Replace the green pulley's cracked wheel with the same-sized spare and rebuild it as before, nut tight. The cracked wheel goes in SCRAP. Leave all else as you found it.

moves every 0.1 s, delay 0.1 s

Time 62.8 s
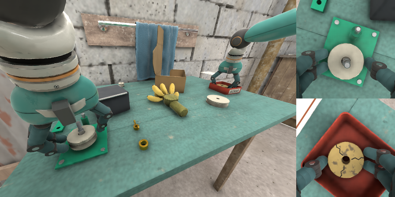C526 R602546384517594528586500449057t500462645i512537647m488536647e614471298 L463542291479593529580500560060t500540646i512463647m488463646e402473278 E485526

Lt500501500m500497500
hold
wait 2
R500494500 L500492500
R499486500 L500483500
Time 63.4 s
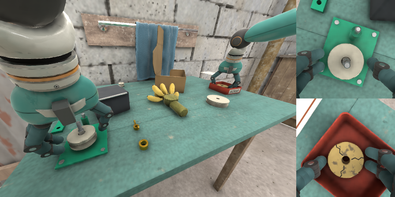C526 R602546384517594528586500449059t500461645i512538647m488538647e614470298 L463541291479593529580500560066t500542646i512459647m488459646e402472278 E485526

R497477497 L500472500
R494472493 L500465500e499474501
R490469488 L500468500
R486470485 L500478500
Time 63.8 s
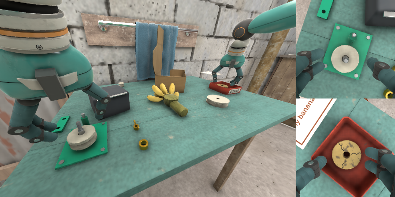C526 R601535382517594528586500449059t500461645i512538647m488538647e617465295 L463528291479593529580499560066t500542646i512459647m488459646e401463279 E485526

R488477487 L500489500
R491485491
R496493496
hold
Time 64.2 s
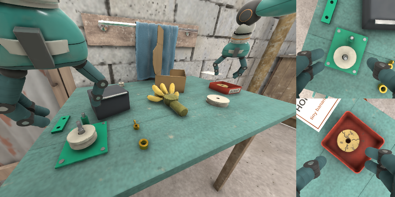C526 R596526377517594529586500449059t500461645i512538647m488538647e618461293 L463524291479593529580500559066t500542646i512459647m488459646e401461278 E485526

hold
hold
Lt500505501i500495501m500495501
Lt500514503i500484503m500484503
Lt500524502i500478502m500474502
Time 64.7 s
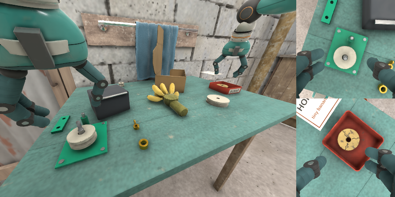C526 R596526377517594528586500449059t500461645i512538647m488538647e618461293 L463524291479593529580500560068t500543646i512458647m488458647e401461278 E485526

Lt500527499i500473499m500474499
Li500481497m500482497
Lt500511497
hold
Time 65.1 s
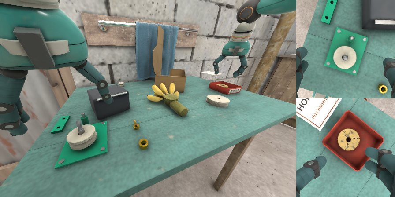C526 R596526377517594528586500449059t500461645i512538647m488538647e618461293 L463524291479593529580500560125t500572647i512430648m488430648e401461278 E485526

Lt500501499
L501500500t500496500i500504500m500504500
L506501500499501499500t500487500i500512500m500512500
L511502500497502499500t500488500i500512500m500512500
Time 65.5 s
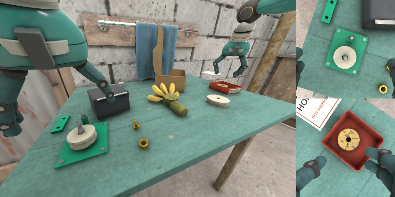C526 R596526377517594528586500449059t500461645i512538647m488538647e618461293 L463524291479593529580500559126t500572646i512429647m488429647e402461279 E485526

L514504500496503498500t500490500i500511500m500511500
L515504501496504497500t500493500i500511500m500511500
L515504500495504497500t500494500i500511500m500511500
L515504500495504498500t500495500i500511500m500511500
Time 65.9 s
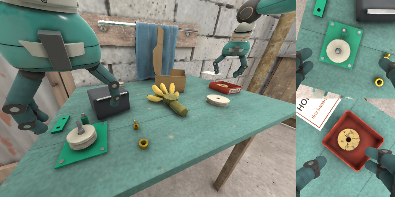C526 R596526377517594528586500449059t500461645i512538647m488538647e618461293 L469526291483595525583500556101t500560646i512443647m488442647e404463280 E485526

L515504500496504498500t500494500i500511498m500511498
L516503500496504497500t500493499i500511493m500511493
L515503500496504497500t500492499i500512487m500512488
L515504501496503498500t500491498i500512486m500512486
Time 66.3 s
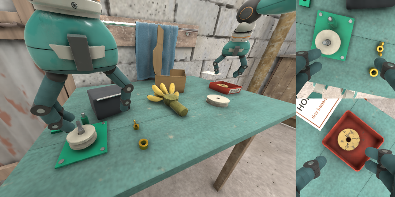C526 R596526377517594528586500449059t500461645i512538647m488538647e618461293 L475527290488597519586501551079t500553646i512458645m488457645e408465282 E485526

L515505501496503498500t500491494i500511490m500511490
L515506500496504498500t500491491i500504495m500504495
L514506500496504498500t500490488i500503499m500503499
L514507500496503497500t500489490i500503500m500503500
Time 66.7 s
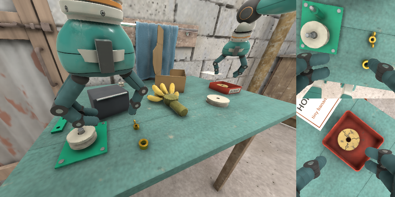C526 R596526377517594528586500449059t500461645i512538647m488538647e618461293 L482529291491599514589501546053t500541640i512471631m488471631e412467284 E485526

L513508501496503497500t500490493
L513509500496503498500t500498502m500502499
L512510500496503498500t500502504i500503499m500504499
L511510500497503498500t500501499i500499500m500501500
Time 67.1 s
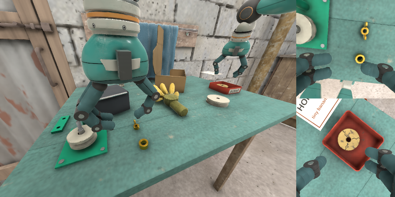C526 R596526377517594528586500449059t500461645i512538647m488538647e618461293 L488533291495600508591501542039t500530631i512474631m488473631e416471285 E485526

L510511500497503498500t500498496i500499500
L509511500498502499500m500499500
L509511500498502499500t500497499m500499500
L508512500498502499500
